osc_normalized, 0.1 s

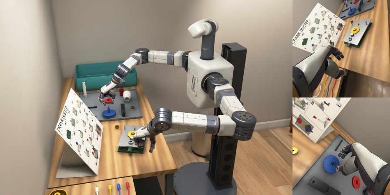R 618 -142 92, 0 0 -100, 100 4 0, 32, tips 15 24 124, 24 70 125, 6 70 125, -10 40 66, -21 39 60. L 489 411 132, 0 0 -100, -64 77 0, 40, tips 15 -20 124, 23 -75 125, 6 -75 125, -10 -41 65, -22 -39 59. Base. Camera 677 1453 926, -16 -88 -45, -98 20 -2

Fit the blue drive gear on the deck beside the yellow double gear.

[0.000, 0.000, -0.019, 0.000, 0.000, 0.000, 0.34, 0.000, 0.000, 0.000, 0.000, 0.000, 0.000, 0.000, 0.000, 0.000, 0.000, 0.000, 0.000, 0.000, 0.000, 0.000, 0.000, 0.000, 0.000, 0.000, 0.000, 0.000, 0.16, 0.000, 0.000, 0.000, 0.000, 0.000, 0.000, 0.000, 0.000, 0.000, 0.000, 0.000, 0.000, 0.000, 0.000, 0.000, 0.000, 0.000, 0.000]
